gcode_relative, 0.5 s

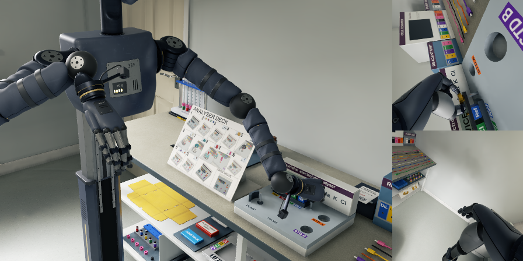R 486 -258 459, 0 0 -100, 100 0 0, 96, tips 15 -12 123, 21 106 124, 4 106 125, -13 107 122, -28 104 102. L 584 490 109, -44 72 -54, -85 -52 0, 13, tips 15 -27 125, 15 -67 126, 6 -44 74, -10 -40 66, -22 -39 59. Base. Camera 1268 -689 894, -69 61 -39, 65 76 3

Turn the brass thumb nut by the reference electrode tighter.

T2 G91 G1 X0.1 Y0.0 Z-0.5 A0.0 B0.0 C0.0 S0.0
T2 M100 (thumb) 6.5 -44.3 -25.7
T2 M100 (index) 9.3 42.2 -26.0
T2 M100 (middle) 0.1 0.0 -5.0
T2 M100 (ring) 0.1 0.0 -4.5
T2 M100 (little) 1.4 0.1 -4.3
